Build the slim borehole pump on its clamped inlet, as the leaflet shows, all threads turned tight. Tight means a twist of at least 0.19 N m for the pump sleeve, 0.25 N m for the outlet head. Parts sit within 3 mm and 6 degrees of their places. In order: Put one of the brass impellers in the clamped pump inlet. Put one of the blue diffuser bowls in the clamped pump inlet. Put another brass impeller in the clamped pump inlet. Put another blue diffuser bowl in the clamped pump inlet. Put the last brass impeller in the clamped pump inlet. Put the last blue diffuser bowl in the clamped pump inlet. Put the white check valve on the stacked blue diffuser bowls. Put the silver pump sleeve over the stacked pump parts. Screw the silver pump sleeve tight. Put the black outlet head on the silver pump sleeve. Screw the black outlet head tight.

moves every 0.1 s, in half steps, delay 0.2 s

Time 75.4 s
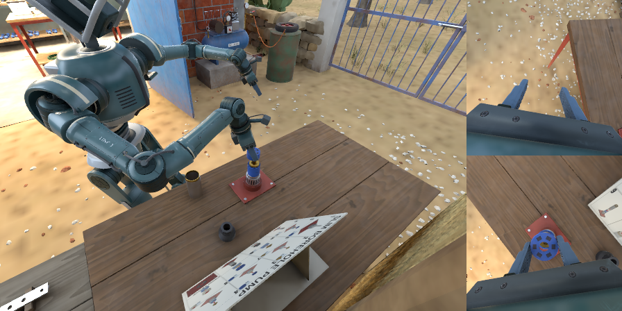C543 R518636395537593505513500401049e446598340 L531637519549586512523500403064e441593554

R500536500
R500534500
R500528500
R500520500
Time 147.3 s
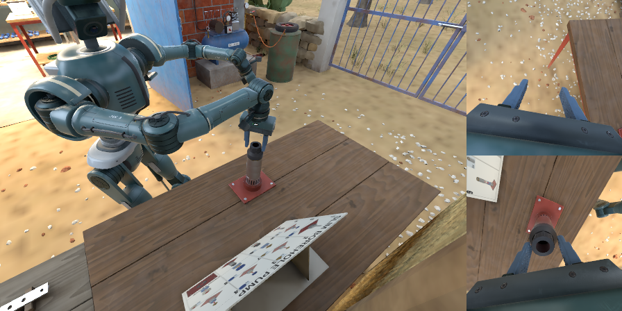C543 R518628396500600500405500532052e455580355 L531637519549586512523500403064e441593554

R497500500500392500500
R499500499500392500500
R500500497501392501500
R500498497500392503500
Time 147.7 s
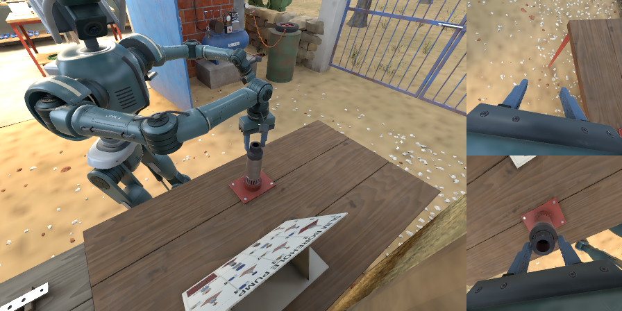C543 R517628396500600500410500456052e455580354 L531637519549586512523500403064e441593554

R499498499499394501500
R499500499500394500500
R500502497501392501500
R500500497501392501500
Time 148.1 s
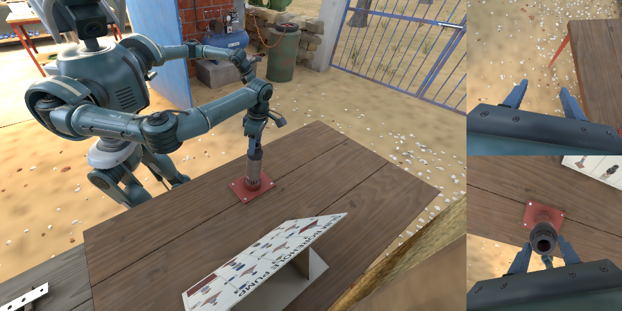C543 R517628396500600499467499405052e455579354 L531637519549586512523500403064e441593554

R500500500500392500500
R501500499500392500500
R501500499501392501500
R501500499501392501500
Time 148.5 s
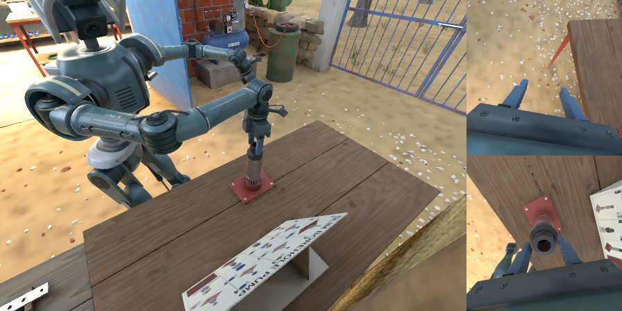C543 R517628395500600499544499410052e455579354 L531637519549586512523500403064e441593554

R503500500500394500500
R503500500500394500500
R501500501501392501500
R501500501501392501500
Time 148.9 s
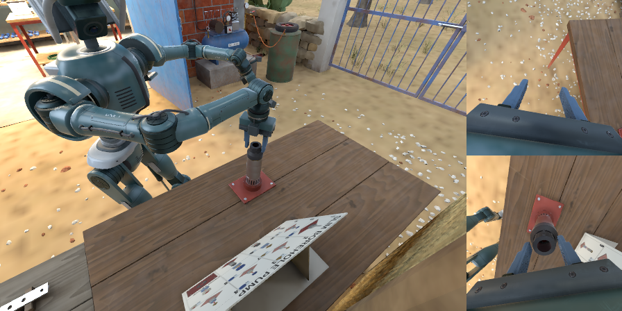C543 R518628395500600499595500468052e455578354 L531637519549586512523500403064e441593554

R501500501500392500500
R501500501500392500500
R501500501499392501500
R501500501500392503500
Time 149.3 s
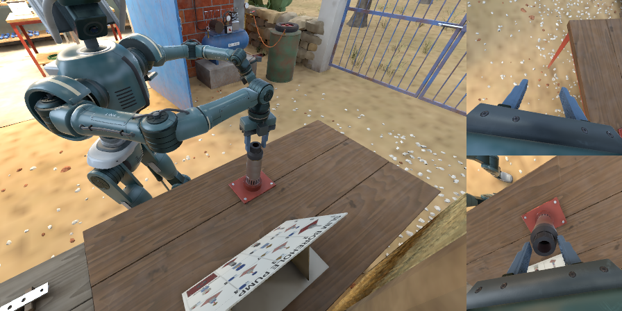C543 R518628395500600500590500544052e455578354 L531637519549586512523500403064e441593554

R501500501501392501500
R500500500501392501500
R500500500500396500500
R500500500500414500500
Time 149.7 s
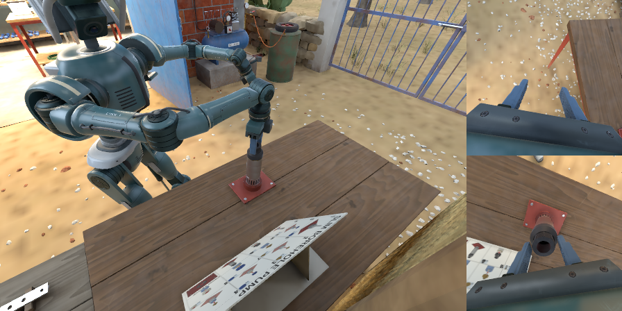C543 R518628395500600500531500595052e455578355 L531637519549586512523500403064e441593554

R500500500500438500500
R500500500500466500500
hold
hold
